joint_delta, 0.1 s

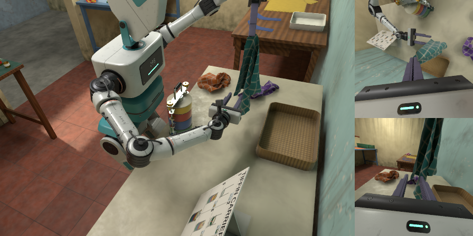R joints 74 37 -89 90 -9 32 -98, 511 74 168, 8 99 -9, 100 -8 0, 40. L joints 122 27 -77 48 122 -104 -130, 536 136 442, 12 -56 -82, -16 81 -57, 2. Torso joints 285. Base. Camera 661 -837 855, -33 67 -66, 92 39 -6

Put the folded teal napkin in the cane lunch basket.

R497491500520496454504500 L500500500501500500500498 B500500500
